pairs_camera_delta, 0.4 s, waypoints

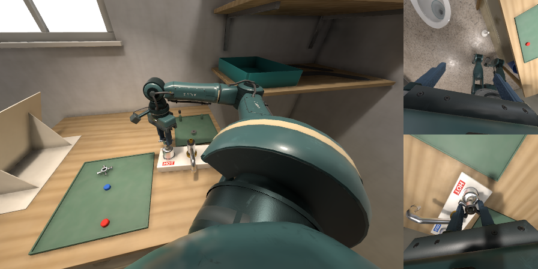R -148 22 553, 0 79 61, -78 -39 50, 33. L -380 235 -63, 0 79 61, 49 -53 69, 110. Base. Head -61 38. Camera 1309, 0 -79 -61

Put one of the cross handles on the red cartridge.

R: position x=+0 y=+6 z=+5 rotation rx=-0.1 ry=-0.1 rz=-0.1 grip=-4 | L: position x=+0 y=+0 z=+0 | base forward=+0 left=+0 turn_left=+0.0
